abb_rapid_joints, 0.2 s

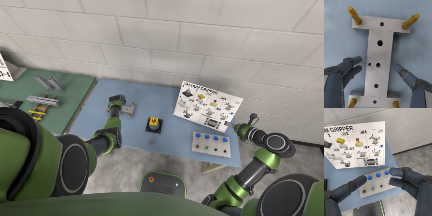R joints 35 -12 137 52 -102 75, 443 -329 332, 59 -13 -80, -20 -98 1, 44, tips 0 -31 129, 12 30 131, -12 30 131. L joints 22 22 51 8 -31 148, 606 455 29, 0 24 -97, 100 0 0, 71, tips 0 45 145, 12 -43 147, -12 -43 147. Torso joints 828. Base. Camera 101 13 969, 51 9 -85, 18 -98 0
T_ROB_R: MoveAbsJ [34.9,-12.0,137.0,51.9,-101.9,75.0], vmax, fine, tool0;
T_ROB_R: g_MoveTo 43.8;
T_ROB_R: Set_thumb [0.0,-30.9,129.3];
T_ROB_R: Set_index [11.5,29.9,130.8];
T_ROB_R: Set_middle [-11.5,30.1,131.0];
T_ROB_L: MoveAbsJ [21.7,21.6,51.0,7.7,-31.0,148.1], vmax, fine, tool0;
T_ROB_L: g_MoveTo 71.2;
T_ROB_L: Set_thumb [0.0,44.9,145.2];
T_ROB_L: Set_index [11.5,-43.4,146.6];
T_ROB_L: Set_middle [-11.5,-43.4,146.6];
Set_torso [828.2];
Set_base [0.0,0.0,0.0];

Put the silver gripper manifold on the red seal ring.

T_ROB_R: g_MoveTo 43.7;
T_ROB_R: Set_thumb [0.0,-30.7,129.2];
T_ROB_R: Set_index [11.5,30.0,130.8];
T_ROB_R: Set_middle [-11.5,30.2,131.0];
T_ROB_L: MoveAbsJ [21.7,22.6,47.6,8.4,-28.5,147.4], vmax, fine, tool0;
T_ROB_L: g_MoveTo 71.9;
T_ROB_L: Set_thumb [0.0,45.4,145.1];
T_ROB_L: Set_index [11.5,-43.7,146.6];
T_ROB_L: Set_middle [-11.5,-43.7,146.6];
Set_base [0.1,-0.1,0.0];
